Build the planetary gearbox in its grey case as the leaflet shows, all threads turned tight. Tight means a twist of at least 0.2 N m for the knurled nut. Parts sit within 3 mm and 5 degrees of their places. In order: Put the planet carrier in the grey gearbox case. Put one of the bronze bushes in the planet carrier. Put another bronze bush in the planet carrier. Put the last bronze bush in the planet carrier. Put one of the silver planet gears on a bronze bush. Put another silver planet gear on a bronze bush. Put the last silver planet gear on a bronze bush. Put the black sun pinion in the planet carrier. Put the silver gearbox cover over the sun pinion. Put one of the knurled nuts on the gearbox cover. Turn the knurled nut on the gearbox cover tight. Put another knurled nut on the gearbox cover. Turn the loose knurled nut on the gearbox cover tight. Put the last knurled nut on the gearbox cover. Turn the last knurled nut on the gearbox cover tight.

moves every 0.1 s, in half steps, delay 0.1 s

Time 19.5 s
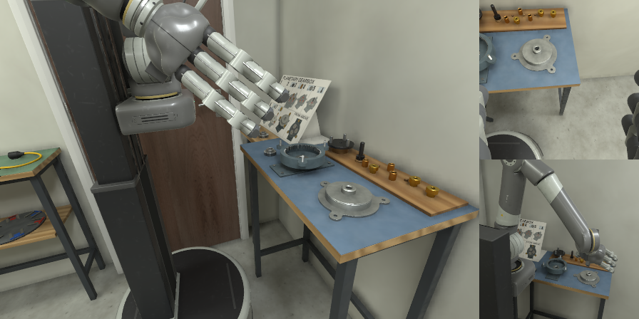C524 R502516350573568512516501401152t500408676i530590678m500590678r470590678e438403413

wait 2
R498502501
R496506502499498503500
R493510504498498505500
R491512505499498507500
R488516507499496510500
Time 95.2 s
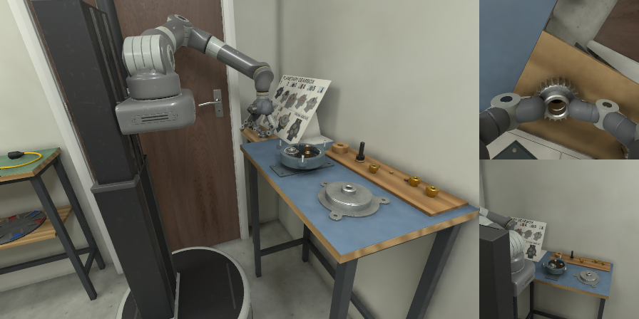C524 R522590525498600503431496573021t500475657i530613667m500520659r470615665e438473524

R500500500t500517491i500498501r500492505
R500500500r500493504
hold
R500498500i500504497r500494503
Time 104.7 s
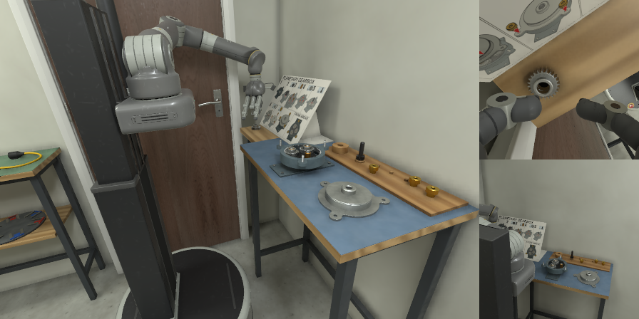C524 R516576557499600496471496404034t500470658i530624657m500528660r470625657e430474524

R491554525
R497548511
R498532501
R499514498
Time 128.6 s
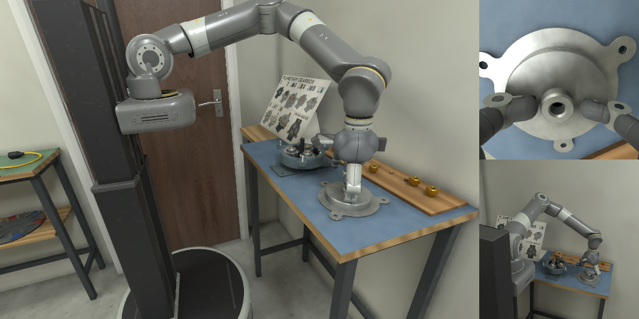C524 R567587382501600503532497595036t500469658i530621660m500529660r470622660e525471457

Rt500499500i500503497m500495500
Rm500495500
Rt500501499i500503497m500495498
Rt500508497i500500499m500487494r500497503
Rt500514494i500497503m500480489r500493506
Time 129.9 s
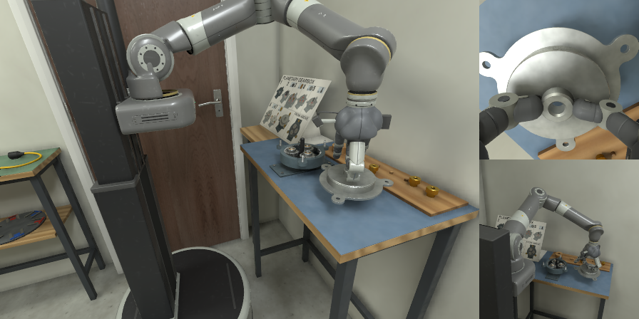C524 R566568384502600503532497595028t500472658i530602674m500523660r470603673e519459461

R483424553501492502500
R477446570500482500500e451462556
R473466583500472500500
R469482590501472502500
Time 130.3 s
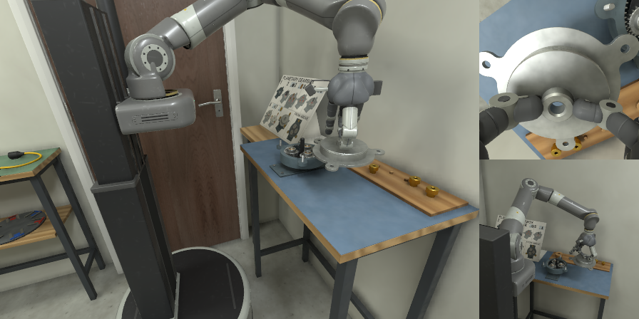C524 R562554397502600503523497597028t500472658i530601674m500523660r470602674e508449473

R468492592501474502500
R468498595501476502500
R467498593501476502500e440490560
R468498592500476500500e438492557
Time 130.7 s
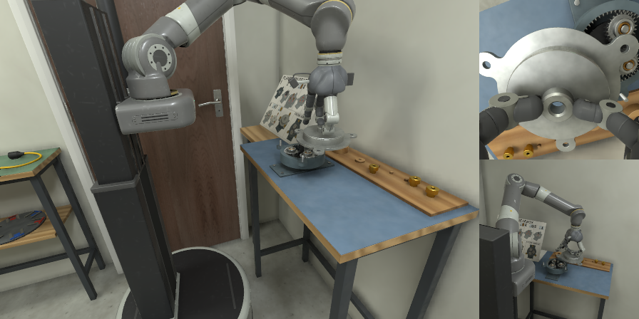C524 R555553418500600503503497600028t500472658i530601674m500523660r470602674e494445486

R470504587500478500500
R476514568501482502500
R484526545501488502500
R494534522
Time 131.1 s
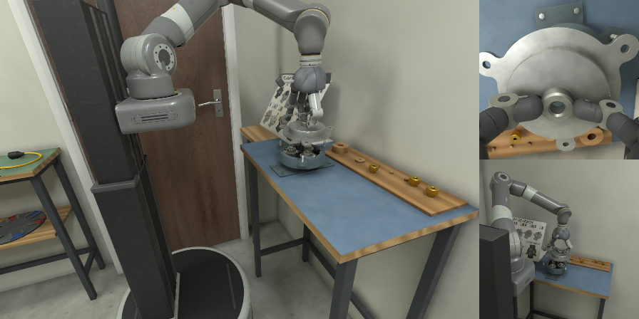C524 R549555435500600503487497599028t500472658i530601674m500523660r470602674e485445495

R498534508
R499518503t500516491m500478489r500506496
hold
hold
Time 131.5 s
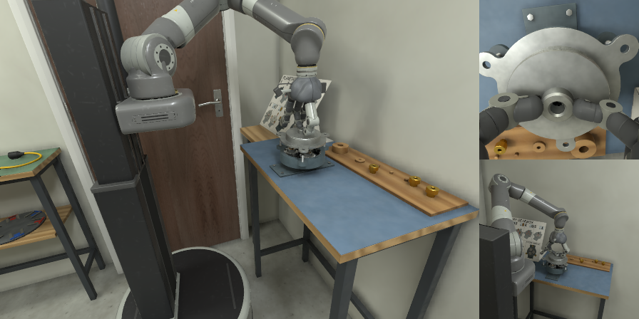C524 R549561437499600503486497599028t500472658i530601674m500523660r470602674e486447496

hold
hold
R501502497496500497500
R499506498495500496500
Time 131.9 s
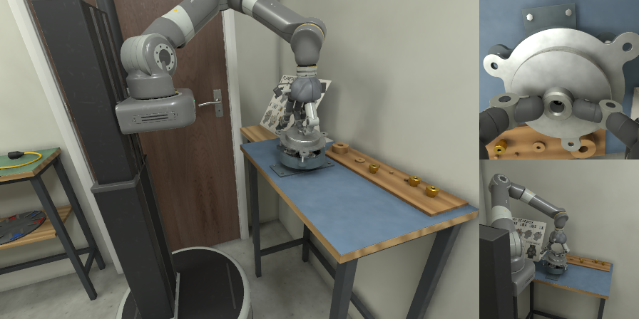C524 R549561437500600503486497599027t500473658i530601674m500523660r470603673e485447496

R498508501495502496500
R500508500495502496500
R499508498
R500510500
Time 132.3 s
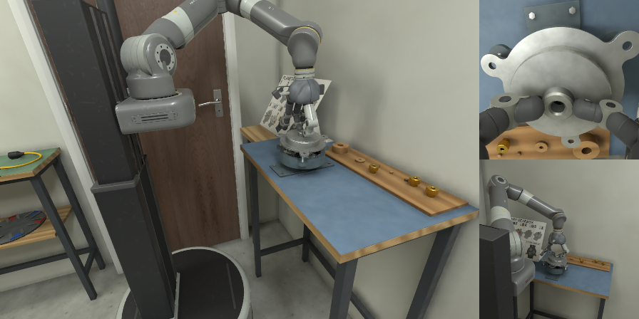C524 R549564437503600499487501599027t500473658i530601674m500523660r470603673e484449499

R500510500
R500510500
R500498500
hold
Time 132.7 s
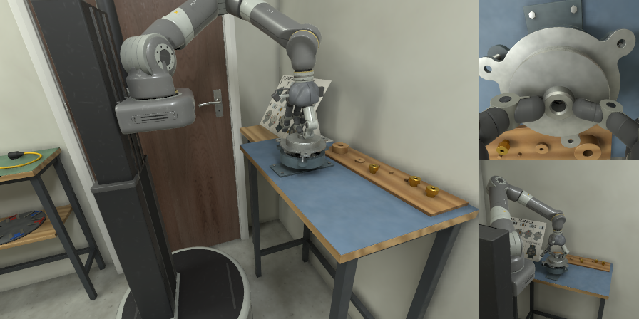C524 R549565437503600499487502599027t500473657i530601674m500524660r470603673e484450499

hold
hold
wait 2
R499490498
R499480498
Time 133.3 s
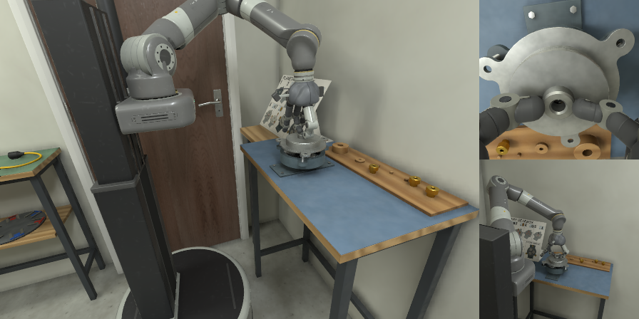C524 R549564437503600499487501599026t500473657i530601674m500523661r470603673e484449498

R500476500
R501478502
R500486500
R499494498498500501500
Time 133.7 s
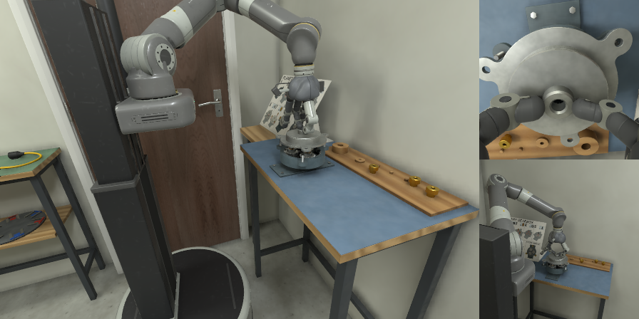C524 R549560437503600499487501599026t500473657i530601674m500523661r470603673e483447498

hold
hold
R500498500500502500500
R500500500503506501500t500514493m500477487
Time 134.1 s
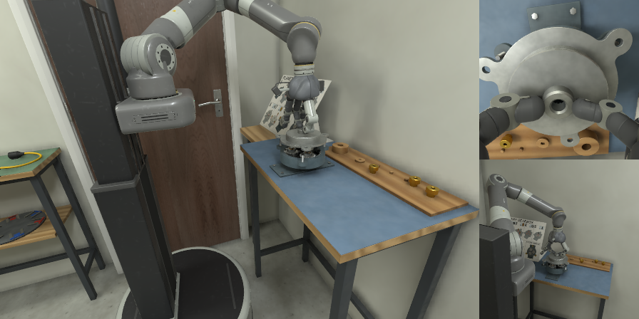C524 R549560437502600498488502599026t500473657i530601674m500523661r470603673e482447498

R500504500504510500500
R502506499504510500500
R500508500504510500500
R500508500
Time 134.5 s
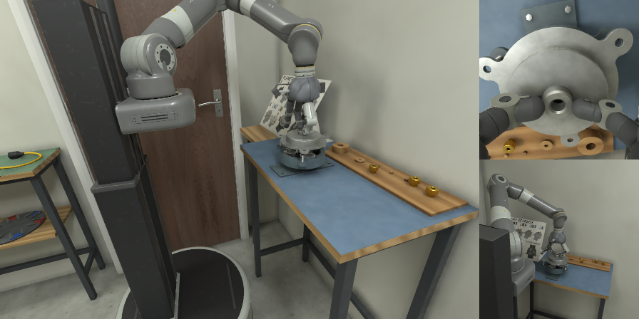C524 R549562437502600502495498600026t500473658i530601674m500523660r470603673e485447497

R499508498
R499508498
R498508501
R498506501
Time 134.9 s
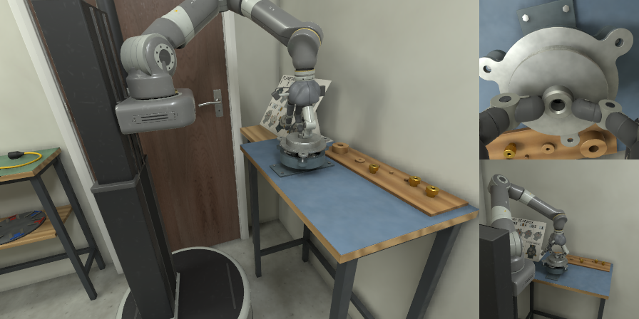C524 R549564437502600502496498600026t500473658i530601674m500523660r470603673e486448496

R500506500
R500508500
R500508500
R500508500
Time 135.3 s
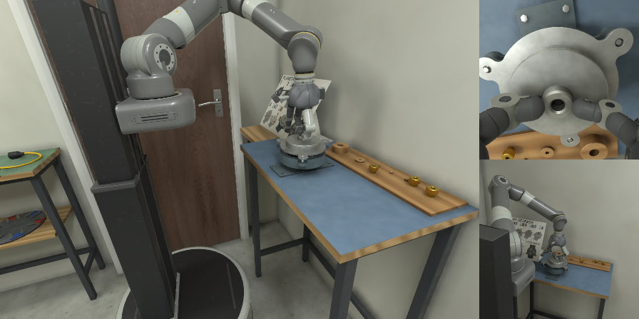C524 R549567437502600502496498600026t500473658i530601674m500523660r470603673e487449497

R500508500
R500508500
R499508498
R499506498
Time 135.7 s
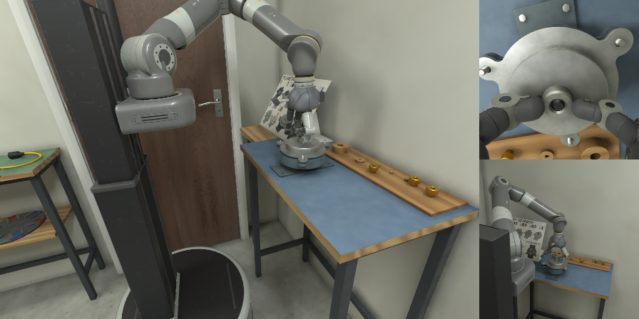C524 R549569437502600502496498600026t500473658i530601674m500523660r470603673e488450497

R500506500
hold
R500500500
hold
hold
R500498500
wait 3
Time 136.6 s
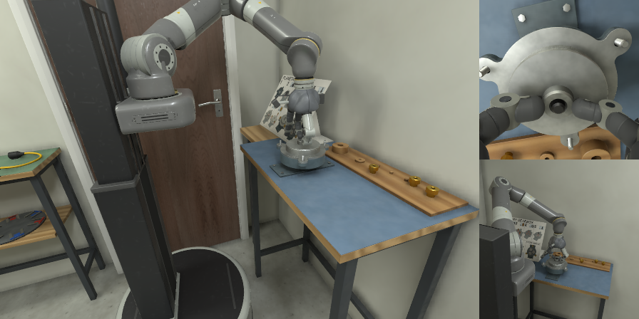C524 R549570437502600502496498600026t500473658i530601674m500523661r470603673e488451497

R500500500t500509496i500504498m500486493r500503498
Rt500502499i500501500m500497499r500501500
Rt500499500m500501500
Rt500497500m500503500
Rt500496500m500504500r500500501
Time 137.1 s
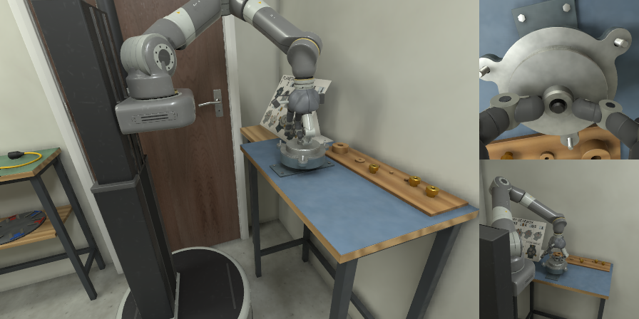C524 R549570437502600502496498600028t500472658i530600675m500524661r470603673e488451497

Rt500493500i500505497m500507500r500503498
Rt500495500i500509495m500506500r500513491
Ri500513491r500515489
Ri500517488r500513490
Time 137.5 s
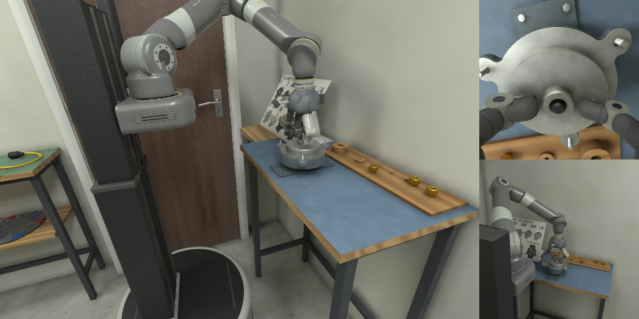C524 R549570437502600502496498600040t500467658i530607671m500531661r470613666e488451497

Ri500511492m500501499r500511492
Ri500511491
Ri500507494r500505496
R500496500
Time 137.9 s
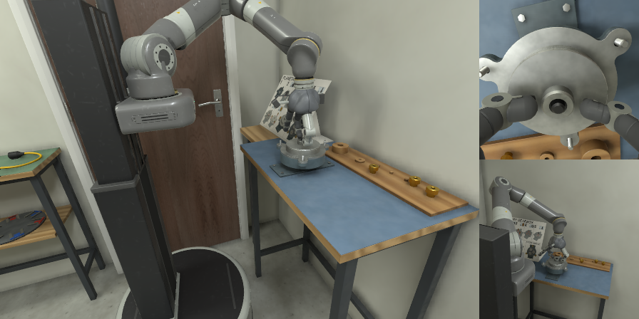C524 R549570437502600502496498600042t500466658i530622659m500531660r470623658e488451497

R500484500
R499472498i500501499
R499464498
R500466500
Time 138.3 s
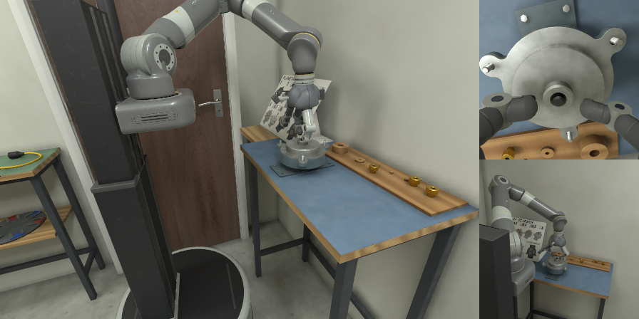C524 R549564437502600502496498600042t500466658i530624657m500532660r470625657e486448496

R500482500
hold
hold
R500500500
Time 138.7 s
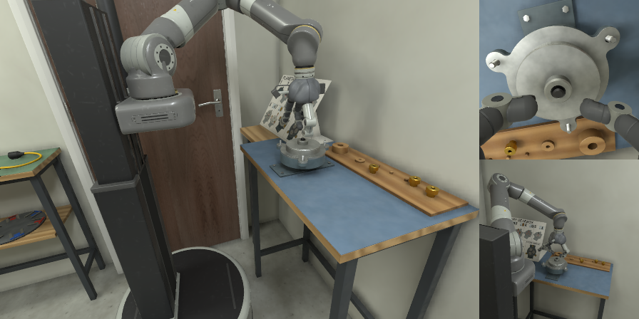C524 R549562437502600502496498600042t500466658i530624657m500532660r470625657e485446496

hold
Rt500496505m500505505
Rt500480516m500521515
Rt500459520m500542519
Rt500450512m500544512
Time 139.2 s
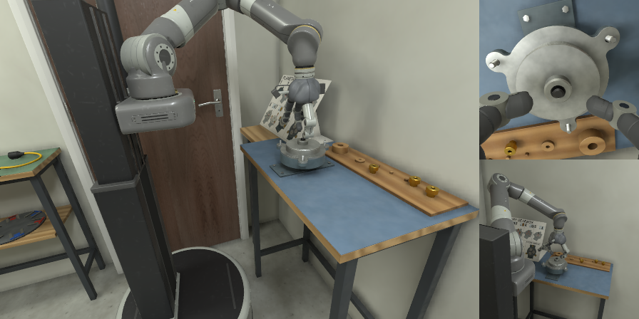C524 R549562437502600502496498600084t500447673i530624657m500555676r470625657e485446496

Rt500465504m500535503
Rt500481498m500518498
Rt500491498
hold
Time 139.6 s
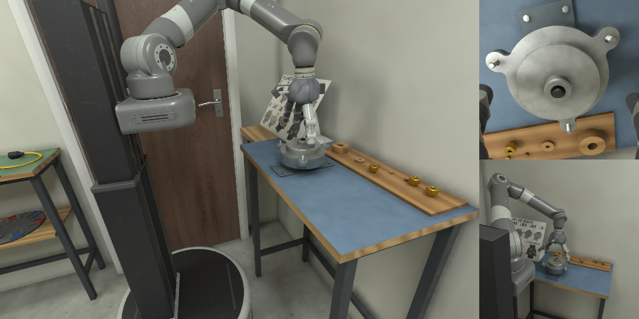C524 R549562437502600502496498600152t500410677i530624657m500589678r470625657e485446496

Rt500500499m500498500
R509492495t500510499m500489500
R522482490501502497500t500511499m500488500
R535486485500504496500t500510500m500489500
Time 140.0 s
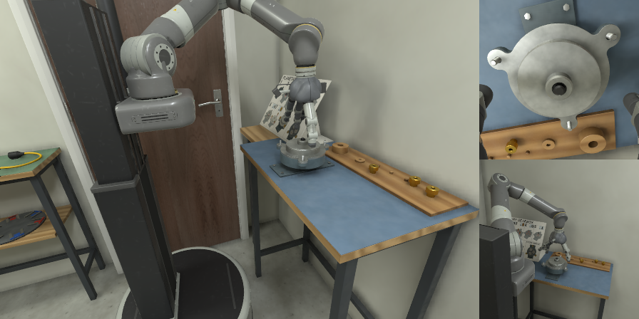C524 R551560436503600502496498600139t500417676i530624657m500580678r470625657e485446495

R541496480499504494500t500508500m500489500
R544500481499502494500t500508500m500489500
R544500481499502494500t500507500m500489500
R543500479499504494500t500507500m500489500
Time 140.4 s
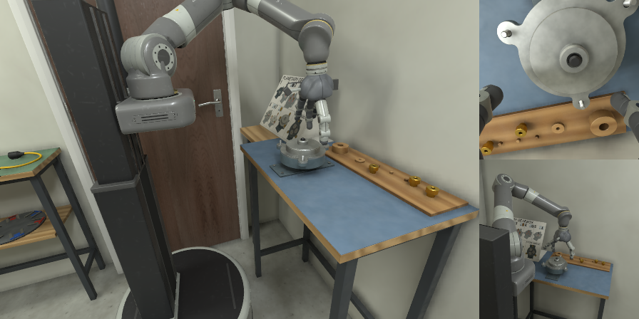C524 R561560431507600501499499600117t500426676i530624657m500566678r470625657e491448492

R544500481501504493500t500507500m500489500e526516488
R545500482501502493500t500507499m500488500
R544500481499502494500t500508499m500488500
R543500479498502492500t500509500m500488500
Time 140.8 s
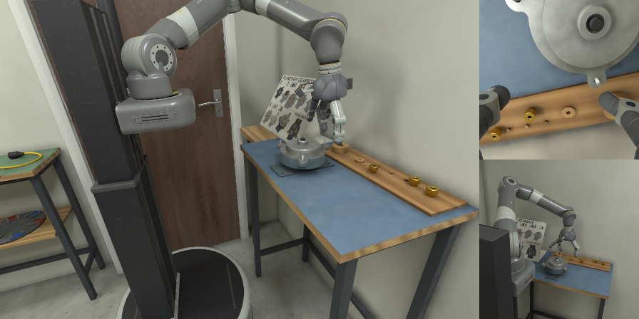C524 R571560427512599501501499600094t500435676i530624657m500552678r470625657e497451488

R544500481500502491500t500509500m500488500
R544498481501504493500t500510500m500488500
R543498479499504494500t500510500m500488500
R544502481499502494500t500509500m500489500
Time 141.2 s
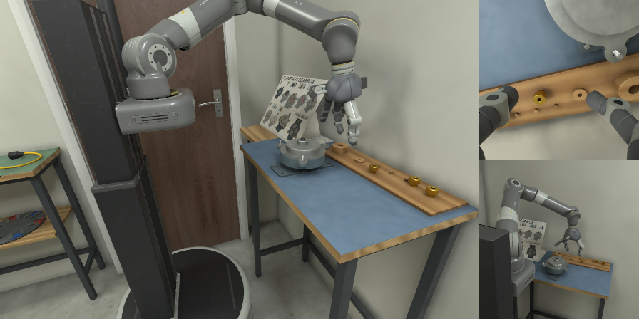C524 R581560422517599500503500600069t500445676i530624657m500538678r470625657e502453484

R544504481500504491500t500511500m500495500
R544506481499504489500t500512500m500496500
R542510481499504489500t500512500
R541518482500504491500t500512500m500498500
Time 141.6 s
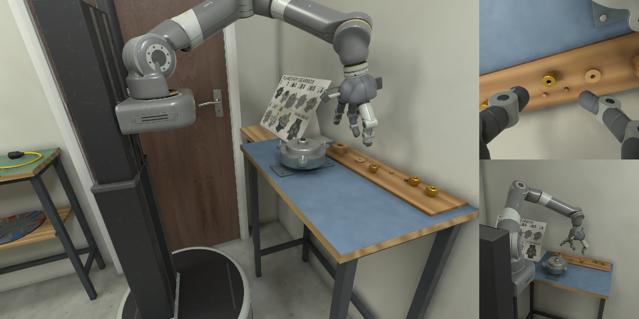C524 R591561418523597498506500600050t500458676i530624657m500531678r470625657e507457481

R537524484t500502499m500496499
R530532484t500508498i500496503m500486496r500496503e526534488
R524538489501500497500t500505500i500500499m500501500r500500499
R517544493t500508499i500499501m500493498r500499501
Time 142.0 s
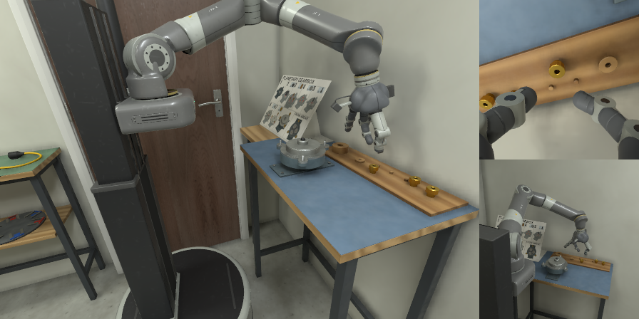C524 R598568415525597499507500600034t500466675i530622659m500523676r470622659e513464477

R511546494499500498500t500502501i500503498m500507502r500503498
R505544497
R501540502
R500526500
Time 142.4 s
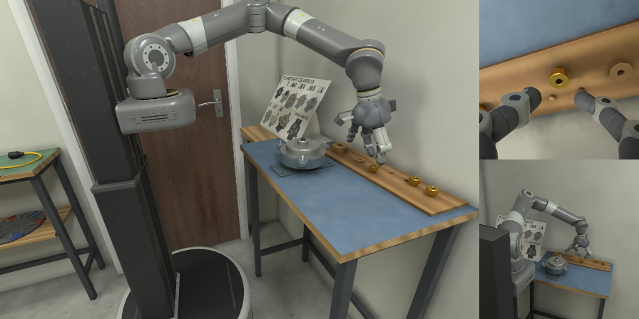C524 R599578414525597498507500600038t500468676i530625657m500529678r470625657e516470476

hold
hold
hold
R498512501
R498522501
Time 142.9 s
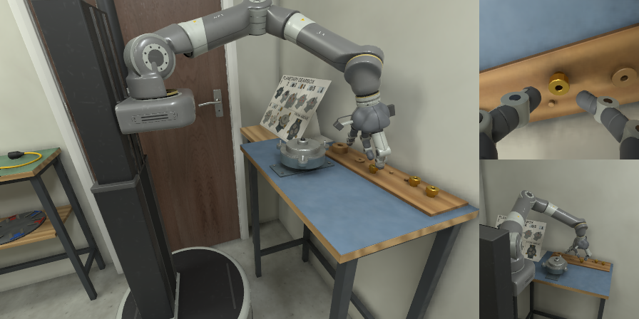C524 R599579414526597498507500600039t500467676i530625657m500530678r470625657e516471476

R500524500
R500518500
R500514500
R500510500
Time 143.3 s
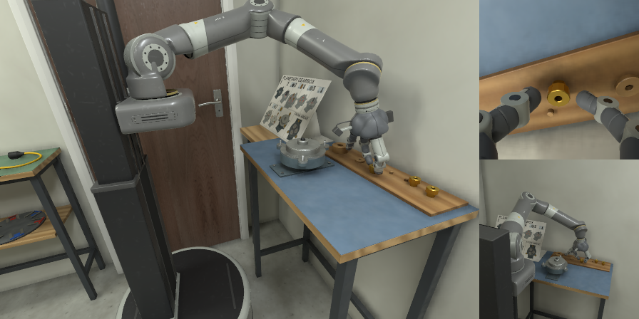C524 R599584414526597498507500600039t500467676i530625657m500530678r470625657e517473476

hold
hold
Rt500505500m500496500
Rt500509500m500493500
